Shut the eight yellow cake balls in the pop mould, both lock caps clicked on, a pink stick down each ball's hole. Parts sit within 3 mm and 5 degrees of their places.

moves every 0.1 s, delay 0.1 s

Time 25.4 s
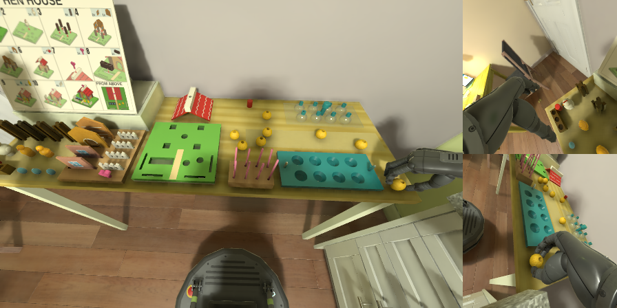C554 R613599298500600500421500561027t515526624i524568625m507567625r490540563l478540557e635538210 L320567317500600500599500489096t515512623i521394624m504394625r487393622l472396602e362541240

R474471506500507500500
R458481510500508500500
R449495513500508501500
R449504513500508501500
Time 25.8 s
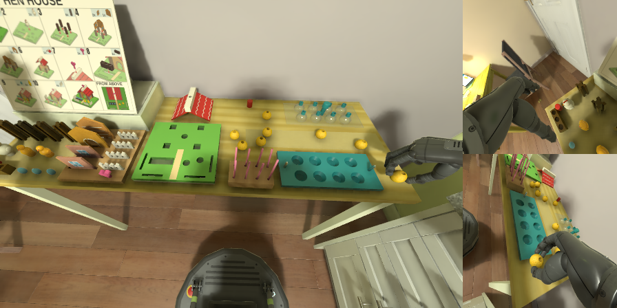C554 R602590301501600500427501569026t515526624i524568625m507567625r490541561l478540555e635538212 L320567317500600500599500489096t515512623i521394624m504394625r487393622l472396602e362541240

R462509510500506501500
R479513505
R492512501
hold
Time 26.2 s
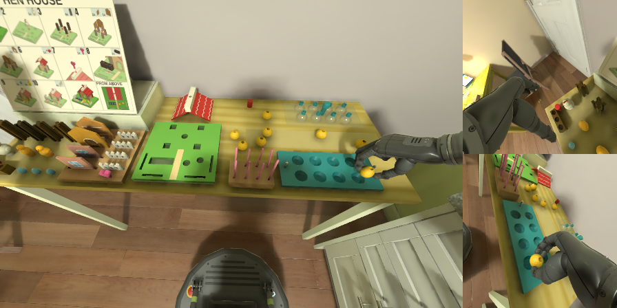C555 R589594304500600500432500573026t515526624i524567625m507567625r490541561l478540555e636540216 L320568317500600500599500489096t515512623i521394624m504394625r487393622l472396602e362541240

hold
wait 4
R501500500
hold
R501500501
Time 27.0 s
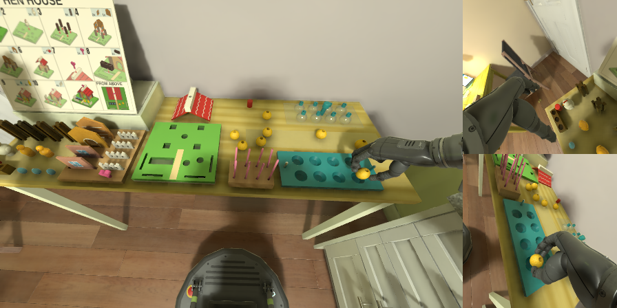C554 R589595304500600500432500573026t515526624i524567625m507567625r490541561l478540555e636540216 L320567317500600500599500489096t515512623i521394624m504394625r487393622l472396602e362541240

R501500500
hold
hold
R501504499
R502508499
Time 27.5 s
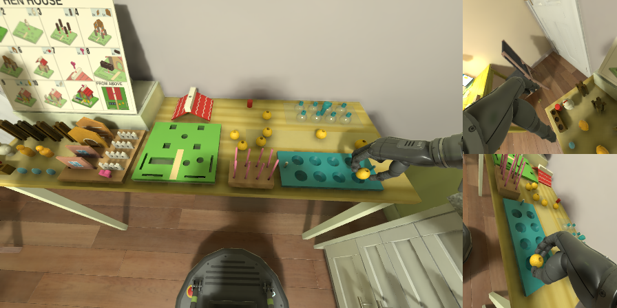C554 R589595304500600500432500573026t515526624i524567625m507567625r490541561l478540555e636540216 L320567317500600500599500489096t515512623i521394624m504394625r487393622l472396602e362541240

R502511499
R501510499t500502500i500499500r500500499
R501507500t500501500m500499500r500500499
Rt500499500i500501500m500501500r500500501
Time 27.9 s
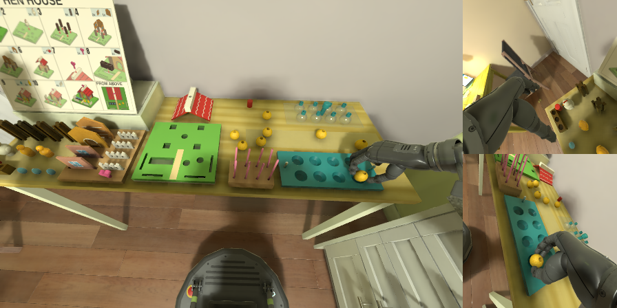C554 R589599304500600500432500573026t515526624i524567625m507567625r490541561l478540555e636540217 L320567317500600500599500489096t515512623i521394624m504394625r487393622l472396602e362541240

Rt500499500i500502500m500502500r500500501
Rt500498500i500503500m500503500
Rt500497500i500503500m500503500
Rt500496500i500503500m500504500l500500501
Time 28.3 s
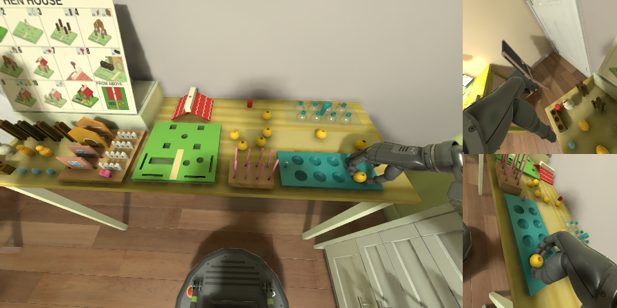C554 R589600304500600500432500573031t515524624i524570625m507570625r490541562l478540555e636540217 L320567317500600500599500489096t515512623i521394624m504394625r487393622l472396602e362541240

Rt500496500i500503500m500504500r500500502l500500502
Rl501499502
Rr500500502l501499502
R500497499i500501500r500500502l500500502
R500492499500501500500l500500502
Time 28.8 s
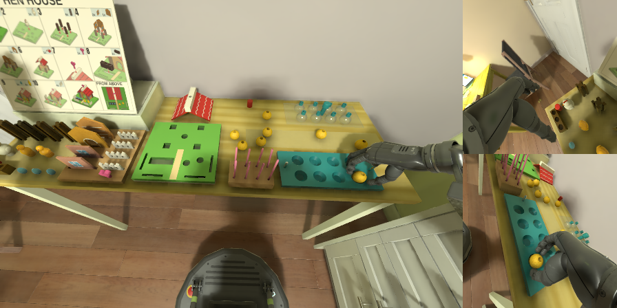C554 R589600304500600500432500573038t515520624i524573625m507574625r490541564l479539558e636540217 L320567317500600500599500489096t515512623i521394624m504394625r487393622l472396602e362541240

R502483503r500500502
R505474509500502500500
R511473521501502500500t500498500i500502500m500502500
R518482535501503500500
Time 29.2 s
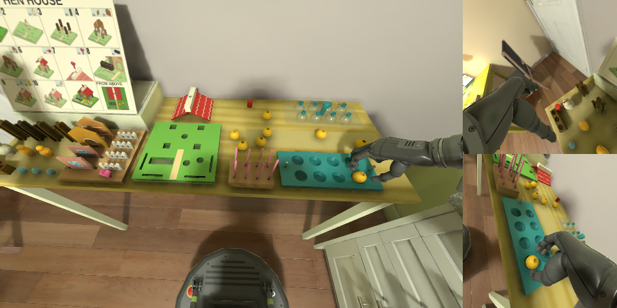C554 R590593306500600500433500574039t515520624i524574625m507574625r490541566l479539559e636541218 L320567317500600500599500489096t515512623i521394624m504394625r487393622l472396602e362541240

R524493546500503500500t500498500
R526499551500503500500
R524500549500502500500
R522501543500502499500e494514538
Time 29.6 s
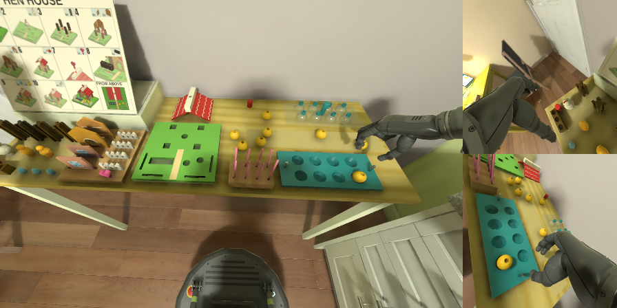C555 R599590323499600500436500577042t515518624i524576625m507576625r490541566l479539559e635550233 L320567317500600500599500489096t515512623i521394624m504394625r487393622l472396602e362541240

R517504532500502499500
R510507518
R504509507
R502505501
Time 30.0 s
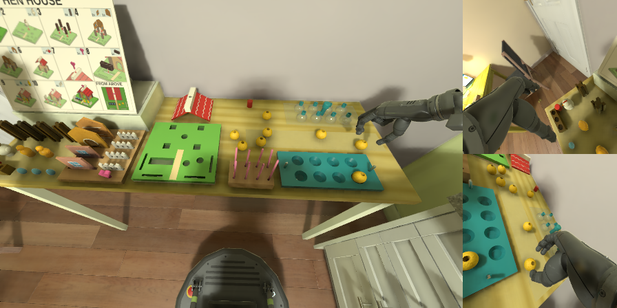C555 R604592334500600499437500578043t515518624i524576625m507576625r490541566l479539559e634552241 L320568317500600500599500489096t515512623i521394624m504394625r487393622l472396602e362541239

hold
hold
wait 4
R500499498
hold
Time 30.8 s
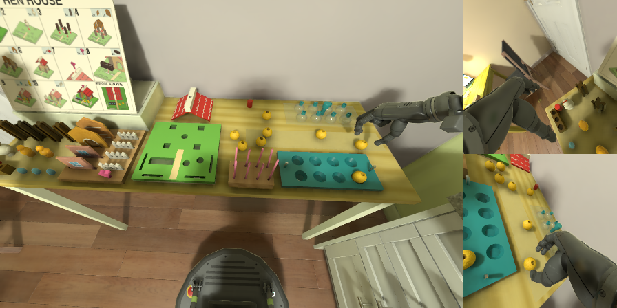C554 R605593334500600500438500578043t515518624i524576625m507576625r490541566l479539559e634552241 L320568317500600500599500489096t515512623i521394624m504394625r487393622l472396602e362541240

hold
hold
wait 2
Re501492499
hold
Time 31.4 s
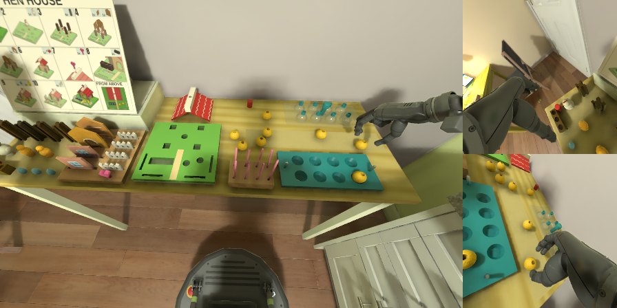C554 R604593334500600500438500578043t515518624i524576625m507576625r490541566l479539559e634552241 L320568317500600500599500489096t515512623i521394624m504394625r487393622l472396602e362541240

Re501488499
hold
Re501489498
hold
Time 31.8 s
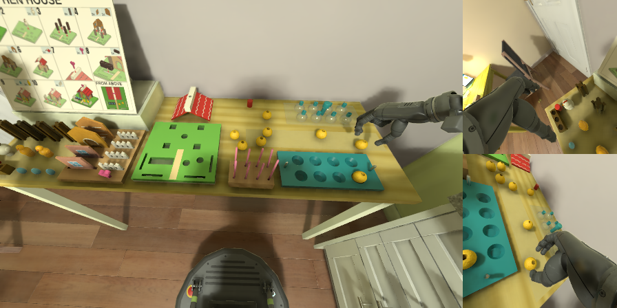C555 R605593334500600500438500578043t515518624i524576625m507576625r490541566l479539559e634548241 L320567317500600500599500489096t515512623i521394624m504394625r487393622l472396602e362541240

Re501490498
hold
hold
R500499499
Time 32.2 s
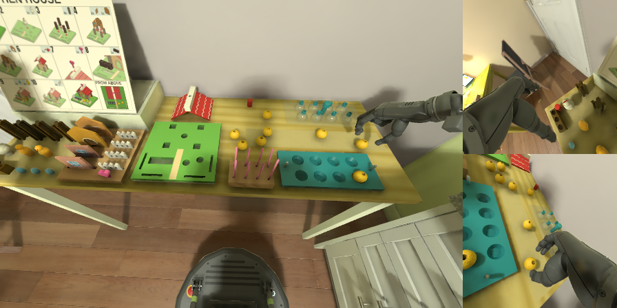C555 R604592334500600500438500578043t515518624i524576625m507576625r490541566l479539559e634545240 L320567316500600500599500489096t515512623i521394624m504394625r487393622l472396602e362541239

hold
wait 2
R501503500
R501507500
R501514499
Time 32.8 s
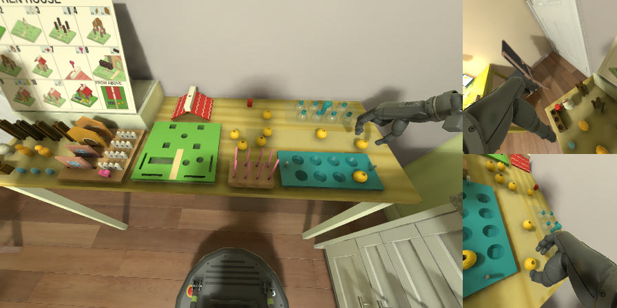C555 R605593334500600500438500578043t515518624i524576625m507576625r490541566l479539559e634545240 L320567316500600500599500489096t515512623i521394624m504394625r487393622l472396602e362541239

R500517499e500499500
R500516499
R500510500t500503500i500498500m500498500
R500506499t500509500i500492500m500492500
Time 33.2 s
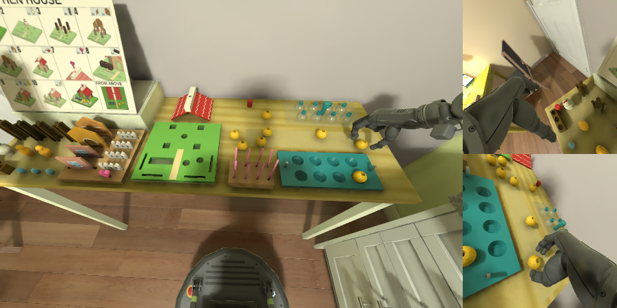C555 R604599334500600500438500578042t515518624i524576625m507576625r490541566l479539559e634546241 L320567317500600500599500489096t515512623i521394624m504394625r487393622l472396602e362541240

Rt500505500i500494500m500495500
R501500499t501504500i500499500m499498500r500500499l500500499
Rt500501500i500499500m500499500r500499500l501500500
Rt500504500i500496500m500495500
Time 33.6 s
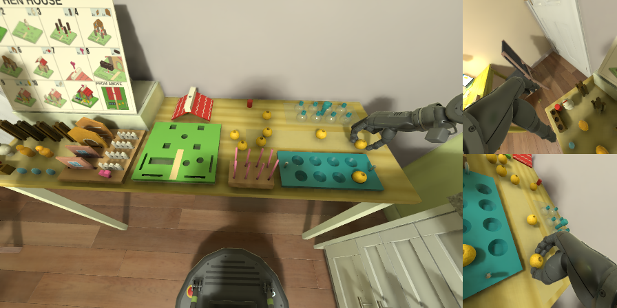C555 R605601334500600500438500578031t515524624i524571625m506571625r490541566l479539559e634546241 L320568317500600500599500489096t515512623i521394624m504394625r487393622l472396602e362541239

Rt500504500m500495500l500500501
Rt500499500i500501500m500498500
Rt500505499i499500500r500500499l500500499
Rr500500498l500500498
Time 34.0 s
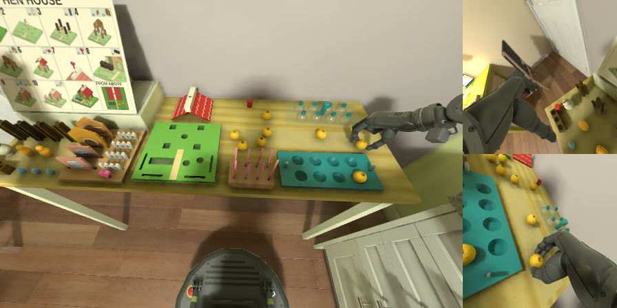C555 R605601334500600500438500578029t515524625i524569625m506568626r490540566l479539560e634546241 L320568317500600500599500489096t515512623i521394624m504394625r487393622l472396602e362541240

R500496499t500506499i500497500m500498499r500500497l501500497
R500491499r500500497
R498482497i500497499l500501498
R494472492r499501498
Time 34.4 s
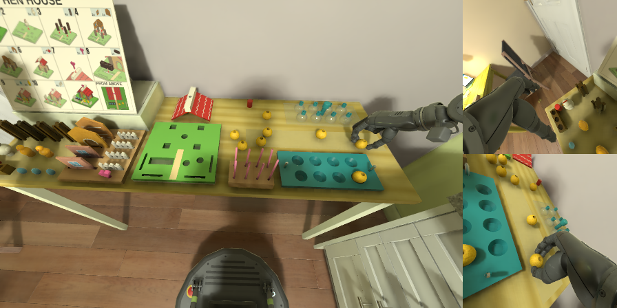C555 R605599334500600500438500578027t515526624i524568626m507568625r491540563l479539557e634545240 L320567317500600500599500489096t515512623i521394624m504394625r487393622l472396602e362541239

R484471482l500501499
R474480470
R468494463
R469503463
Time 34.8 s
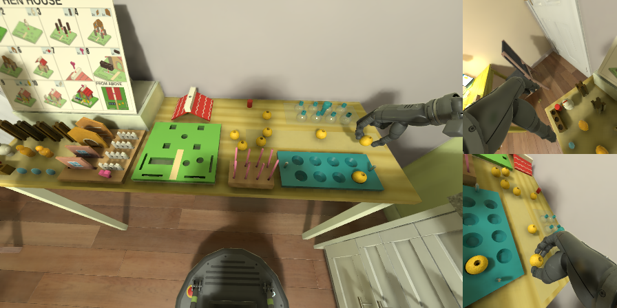C555 R597590326500600500438500578026t515526624i524568625m507568625r490541561l479540556e636545233 L320568317500600500599500489096t515512623i521394624m504394625r487393622l472396602e362541239

R477509472
R487513484
R496512494
hold
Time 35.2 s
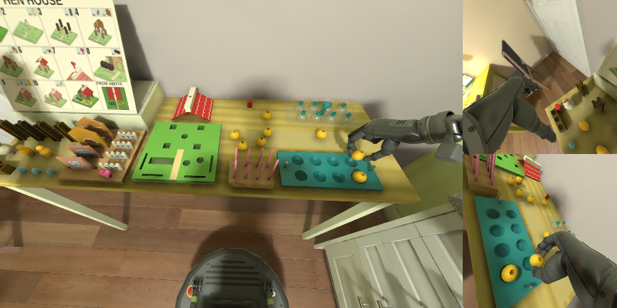C554 R590594317500600500438500578026t515527624i524568625m507568625r490541561l479540556e636546228 L320568317500600500599500489096t515512623i521394624m504394625r487393622l472396602e362541240

hold
hold
R500499500
hold
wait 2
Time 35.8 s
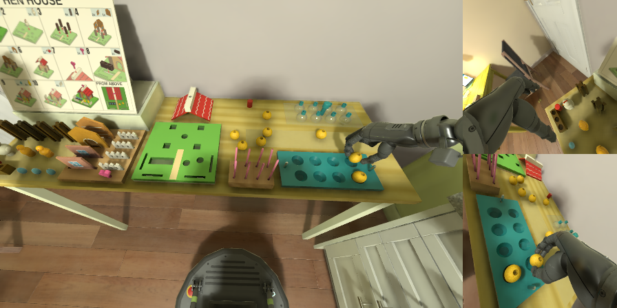C555 R589595317500600500438500578026t515527624i524568625m507568625r490541561l479540556e636546228 L320568317500600500599500489096t515512623i521394624m504394625r487393622l472396602e362541240

hold
R502504499
R502508499
R502511499
R502510499t501503499i500499500
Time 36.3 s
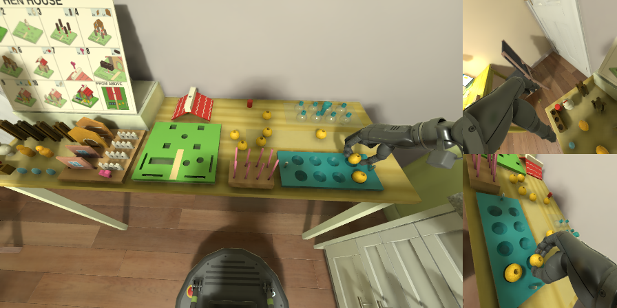C554 R590598317500600500438500578026t515527624i524568625m507568625r490541561l479540556e636546228 L320568317500600500599500489096t515512623i521394624m504394625r487393622l472396602e362541240

R501507499t500501500m500499500
R501504499t500499500i500501500m500501500
Rt500498500i500501500m500502500
Rt500498500i500502500m500503500
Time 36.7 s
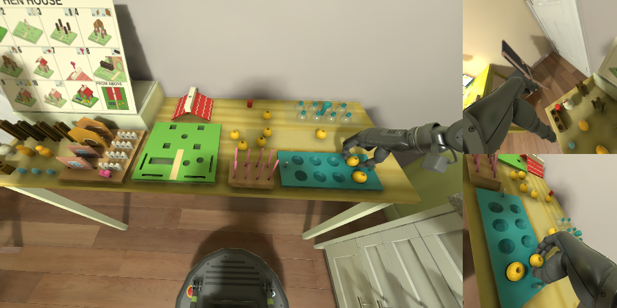C554 R590600317500600500438500578028t515526624i524569625m507569625r490541561l479540556e636546228 L320567317500600500599500489096t515512623i521394624m504394625r487393622l472396602e362541240

Rt500497500i500503500m500503500
Rt500495500i500504500m500504500r500500501
Rr500500502l500500502
Rl500499502
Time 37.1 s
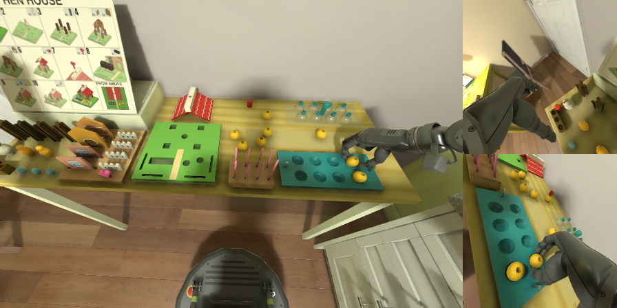C554 R590600317500600500438500578037t515521624i524573625m507573625r490540563l478540557e636546228 L320568317500600500599500489096t515512623i521394624m504394625r487393622l472396602e362541240

Ri500501500r500500502l500499503
R500496500t500499500r500500502
R500492500500499500500r500500502
R499483502501497500500r500500502
R497474507500495500500l501500501
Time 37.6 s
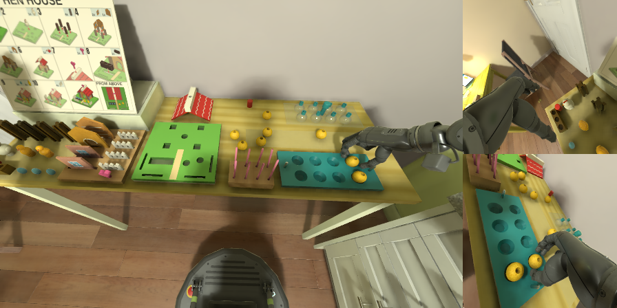C554 R590598317500600500437500578038t515520624i524573625m507573625r490540565l478539559e636546228 L320567317500600500599500489096t515512623i521394624m504394625r487393622l472396602e362541240

R491473518500493500500t500498500i500502500m500502500
R483482533500492500500
R478493544500491501500e490493552
R476498549500491501500
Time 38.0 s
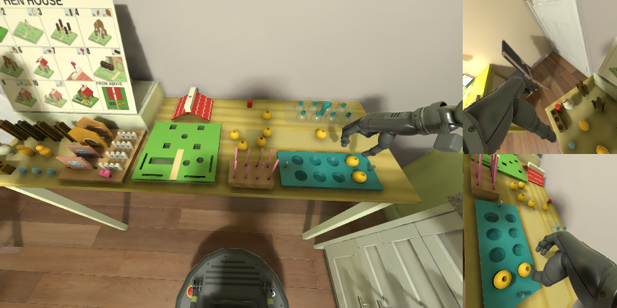C554 R584590328500600500429500570042t515518624i524575625m507575625r490540566l479539560e634544242 L320567317500600500599500489096t515512623i521394624m504394625r487393622l472396602e362541240

R477499546500492500500
R479501540501493500500
R484504529501494500500
R492507516
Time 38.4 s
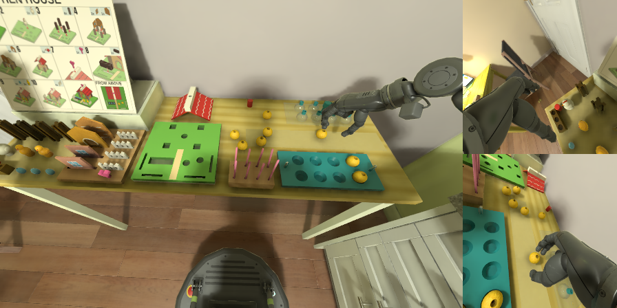C555 R577590342500600500423500564042t515518624i524575625m507575625r490540566l479539560e628543259 L320567317500600500599500489096t515512623i521394624m504394625r487393622l472396602e362541239

R498508506 L501498498
hold
hold
hold
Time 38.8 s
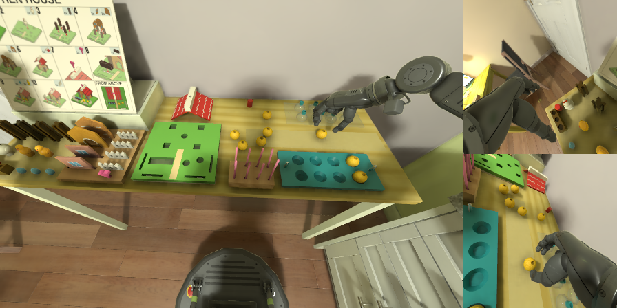C555 R575592345500600500422500562042t515518624i524575625m507575625r490540566l479539560e627544261 L320567316500600500599500489096t515512623i521394624m504394625r487393622l472396602e362541239

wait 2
R500503499
R500507499
R501514498
R501517498
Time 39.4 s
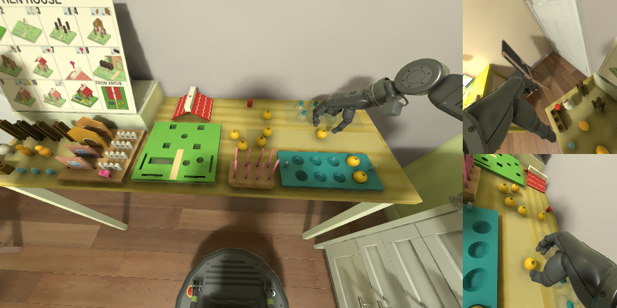C555 R575594345500600500422500562042t515518624i524575625m507575625r490540566l479539560e627545261 L320567316500600500599500489096t515512623i521394624m504394625r487393622l472396602e362541239

R501516499
R501511499t500503500i500498500m500497500
R501505500t500509500i500492500m500492500
R501502499t500502500i500497500m500498500
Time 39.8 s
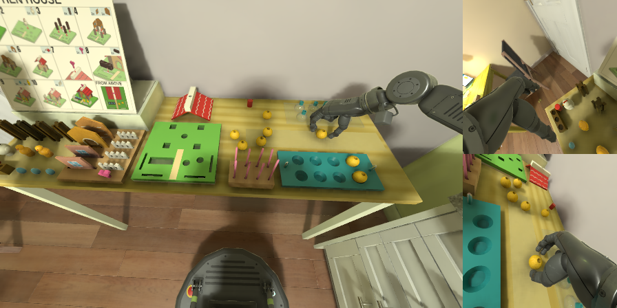C555 R575600345500600500422500562036t515521624i524573625m507572625r490540566l479539560e627546261 L320567316500600500599500489096t515512623i521394624m504394625r487393622l472396602e362541239

Rt500504500i500498500m500498500r500500498l500500498
Rt500501500i500498500m500498500r501500500l500500499
Rt500504500i500495500m500495500r500500501l500500501
Rt500504500m500495500r500500501l500500501
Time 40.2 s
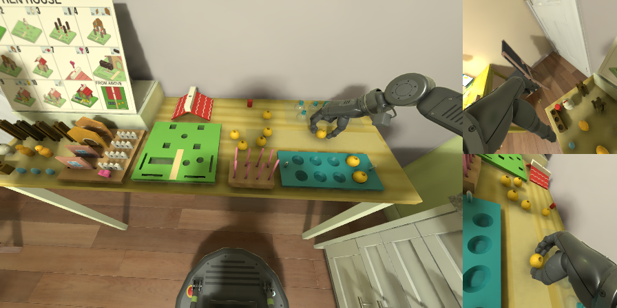C555 R575600345500600500422500562030t515524624i524570625m507570625r490540565l479539559e627547261 L320567316500600500599500489096t515512623i521394624m504394625r487393622l472396602e362541239

Rt501500500i500498500m500498500
Rt501504499m500499499r500500498l500500499
Rr500500497l500500497
R501496499t500506499i500498499m500498499r500500497
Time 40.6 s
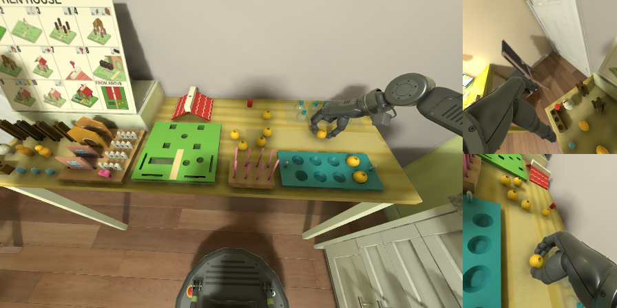C555 R575600345500600500422500562028t515525624i524568626m507568625r490540565l478539559e627547261 L320567316500600500599500489096t515512623i521394624m504394625r487393622l472396602e362541239

R501491499r500500497l501500497
R501482497l501501498e501491498
R500473492i499498500r500501498
R500471480
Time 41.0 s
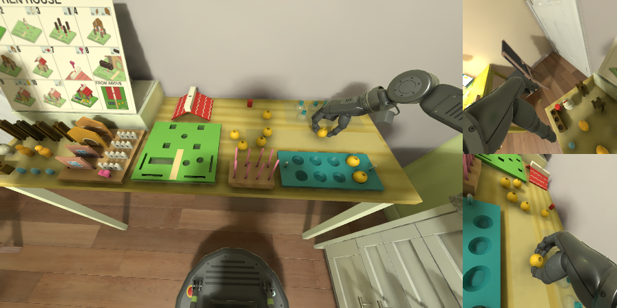C555 R575596344500600500422500562026t515526624i524567625m507568625r490540562l479540556e627544260 L320567316500600500599500489096t515512623i521394624m504394625r487393622l472396602e362541239

R500480463
R502490450
R502496444
R501498444
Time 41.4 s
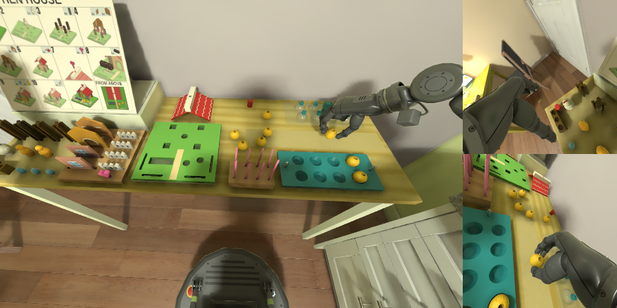C555 R575590331500600501422499562026t515526624i523567625m507567625r490541561l479540555e633544246 L320567316500600500599500489096t515512623i521394624m504394625r487393622l472396602e362541239

R500500444499500500500
R500503449
R501506455
R501510468
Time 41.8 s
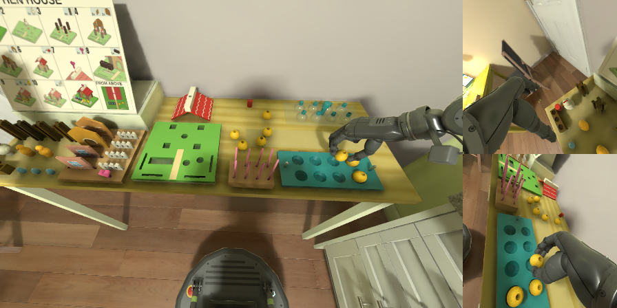C555 R575591309500600501422500562026t515527624i523567625m507567625r490541561l479540555e636545229 L320567317500600500599500489096t515512623i521394624m504394625r487393622l472396602e362541239

R501512482
R501511494
hold
hold
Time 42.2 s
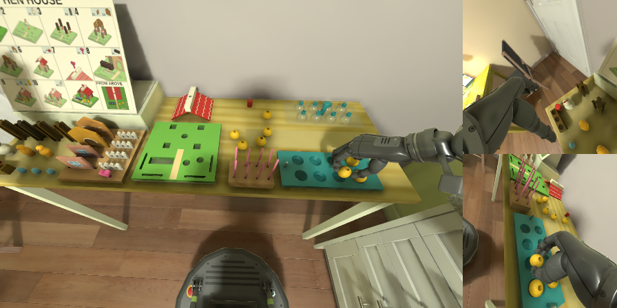C555 R576595304500600500422500562026t515527624i523567625m507567625r490541561l479540555e636546225 L320567317500600500599500489096t515512623i521394624m504394625r487393622l472396602e362541240

hold
hold
Rt499503500
hold
hold
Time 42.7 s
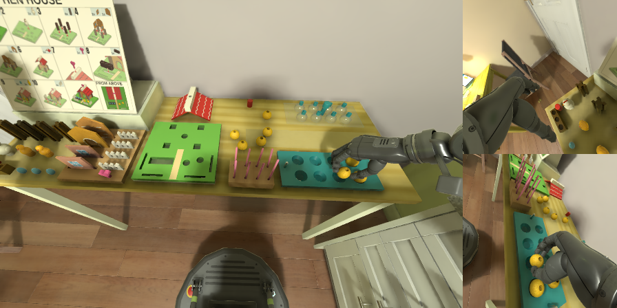C555 R576595304500600500422500562026t515527624i523567625m507567625r490541561l479540555e636546225 L320567317500600500599500489096t515512623i521394624m504394625r487393622l472396602e362541239

Rt500504499i500497500m500497500
hold
hold
hold
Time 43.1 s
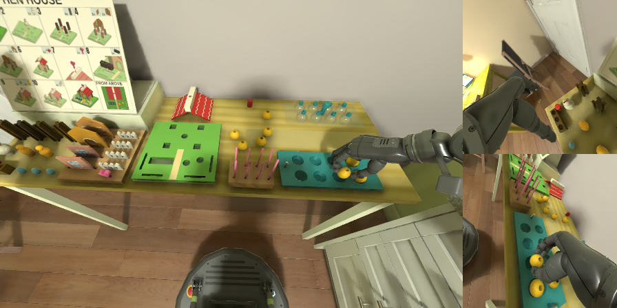C555 R576595304500600500422500562025t514527624i524566626m507567626r490541561l479540555e636546225 L320567317500600500599500489096t515512623i521394624m504394625r487393622l472396602e362541239

R501500500
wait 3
R500504500
R500509499
R500511499
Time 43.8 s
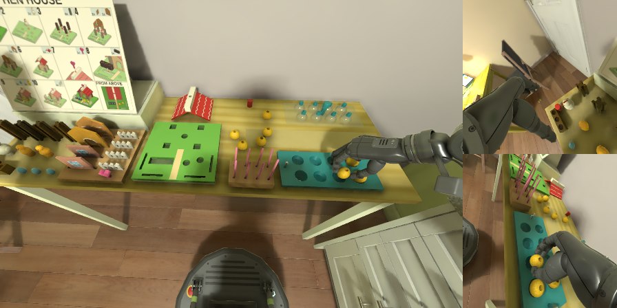C555 R576596304500600500422500562025t514527624i524566626m507567626r490541561l479540555e636546225 L320567317500600500599500489096t515512623i521394624m504394625r487393622l472396602e362541240

R501510499i500499499
R501507500t500501500i500499500m500499500
Rt500499500i500501500m500501500
Rt500498500i500501500m500502500
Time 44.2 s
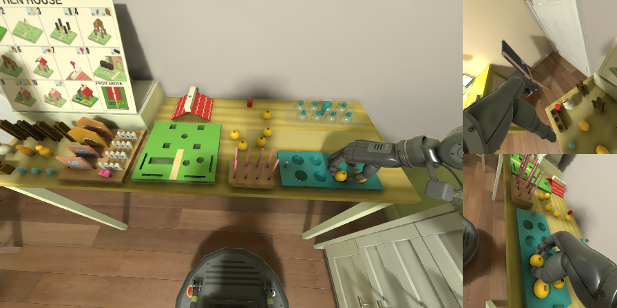C555 R576599304500600500422500562026t514526625i524566626m507567626r490541561l479540555e636546225 L320567317500600500599500489096t515512623i521394624m504394625r487393622l472396602e362541239

Rt500498500i500502500m500502500
Rt500497500i500503500m500503500
Rt500495500i500507500m500506500r500500501l500500501
Rr500500502l500500502
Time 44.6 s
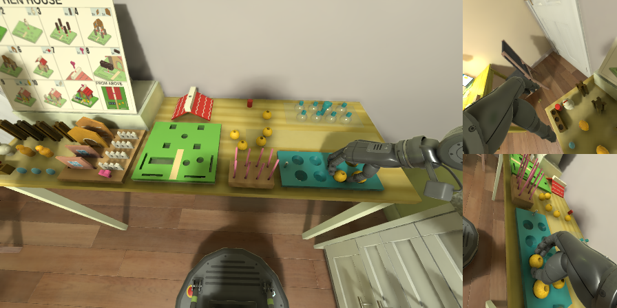C555 R576599304500600500422500562033t514523625i524570626m507571626r490541561l479540555e636546225 L320567317500600500599500489096t515512623i521394624m504394625r487393622l472396602e362541239

Rt501497500
Ri500501500r500500502l500500502
R501496499r500500502
R501491499l500500502
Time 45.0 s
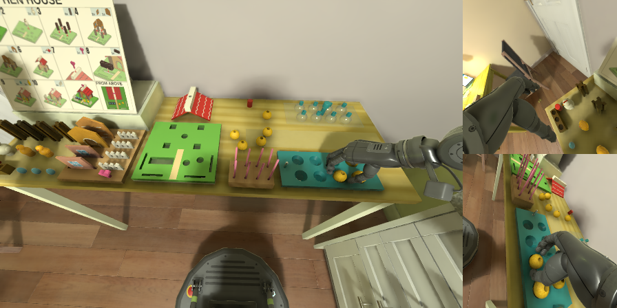C555 R576599304500600500422500562039t515520624i524574626m507574626r490541564l479540558e636546225 L320567317500600500599500489096t515512623i521394624m504394625r487393622l472396602e362541239

R496482502r500500502
R488473508500499500500r500499501l500499501
R474473516t500498500i500502500m499502500
R462484524500498500500e494492548
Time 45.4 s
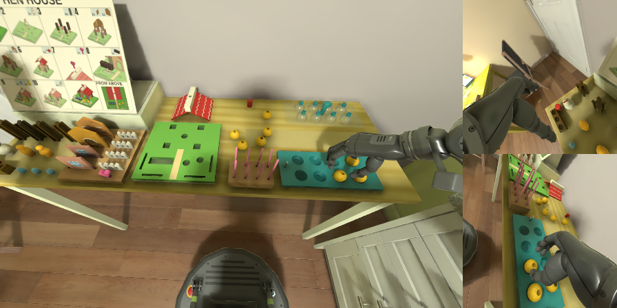C555 R571591307500600500421500562040t515519624i524574626m507575626r490540566l478539559e636545231 L320567317500600500599500489096t515512623i521394624m504394625r487393622l472396602e362541240

R452494530e489490558
R449499533
R449500532500499500500
R449500531
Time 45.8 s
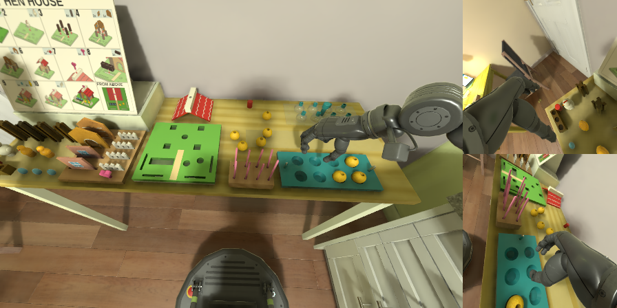C554 R552590319500600499420501560043t515518624i524576626m506576626r490540566l478539559e630543254 L320568317500600500599500489096t515512623i521394624m504394625r487393622l472396602e362541239

R449499531501499501500e470493556
R449499531501499501500
R452499530501498500500
R455499528
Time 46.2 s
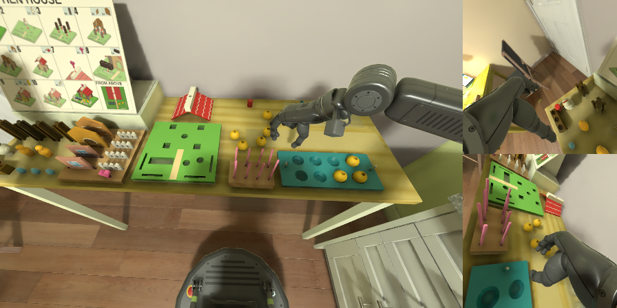C555 R533590331500600499419501559043t515518624i524576626m506576626r490540566l478539559e618540274 L320567316500600500599500489096t515512623i521394624m504394625r487393622l472396602e362541239

R465502522
R479508512
R492509504
hold
